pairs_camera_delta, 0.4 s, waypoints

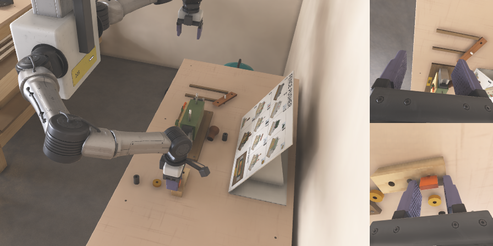R -35 191 1262, -6 77 63, -25 60 -76, 38. L 18 -382 1642, -6 77 63, 97 20 -15, 75. Base. Camera 989, 6 -77 -63

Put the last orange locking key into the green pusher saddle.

R: position x=+0 y=+0 z=+0 rotation rx=+0.0 ry=-0.1 rz=+0.0 grip=-36 | base forward=+0 left=+0 turn_left=+0.0
